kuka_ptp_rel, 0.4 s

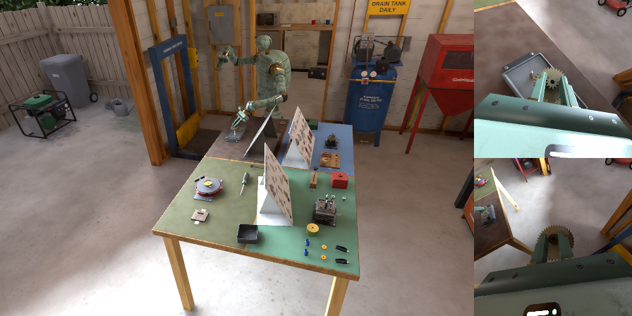R joints 65 58 -27 127 -132 91 -6, 499 -213 339, 67 48 -57, 58 -81 0, 21. L joints 27 65 -16 78 -129 47 -9, 581 591 86, 76 9 -65, 12 -99 1, 26. Torso joints 332. Base. Camera 1099 2574 1150, -21 -80 -56, -96 29 -5

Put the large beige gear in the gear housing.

R: GRIP(11.6)
L: PTP_REL {A1 -0.16, A2 -0.74, A3 -0.18, A4 -0.64, A5 -0.16, A6 -0.76, A7 -0.14}
L: GRIP(12.3)
